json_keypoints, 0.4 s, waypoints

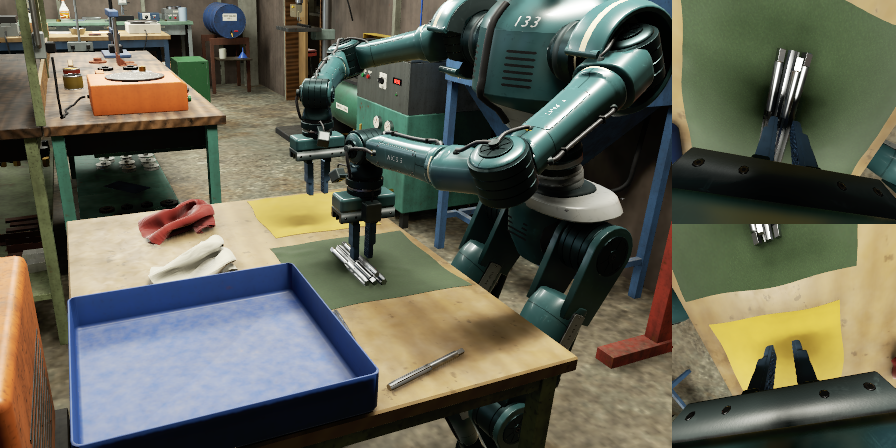R 398 -235 91, -1 0 -100, 100 1 -1, 24. L 398 -3 34, 1 0 -100, -100 1 -1, 19. Base. Camera 873 958 518, -37 -85 -37, -92 40 2
{"right": {"points": [398.9, -234.0, 210.9, 375.9, -234.7, 91.1, 419.6, -234.3, 90.7]}, "left": {"points": [396.9, -2.8, 154.2, 378.3, -2.8, 34.1, 416.9, -3.0, 34.3]}, "base": [0.0, 0.0, 0.000]}

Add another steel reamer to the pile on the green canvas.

{"right": {"points": [398.8, -234.0, 210.9, 375.9, -234.7, 91.1, 419.6, -234.3, 90.7]}, "left": {"points": [399.6, 8.0, 184.6, 381.2, 7.0, 64.5, 419.7, 8.8, 64.7]}, "base": [-0.2, 0.1, 0.000]}
